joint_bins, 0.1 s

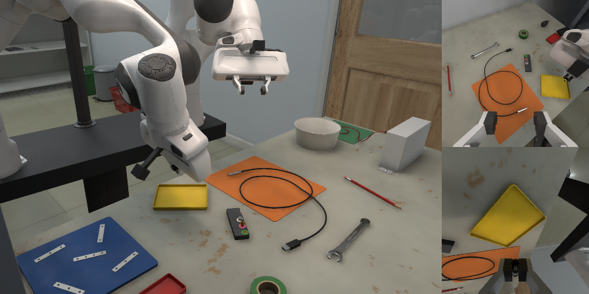R joints -120 -42 137 95 51 70 -100, 625 -32 96, -24 27 -93, -97 -16 20, 7. L joints 10 0 12 133 80 7 97, 623 198 248, 61 -37 -69, -49 -87 4, 46. Camera 1263 -412 499, -71 56 -43, 62 79 2

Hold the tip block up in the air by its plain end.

121 129 130 124 135 140 157 1 130 140 131 118 145 122 112 147
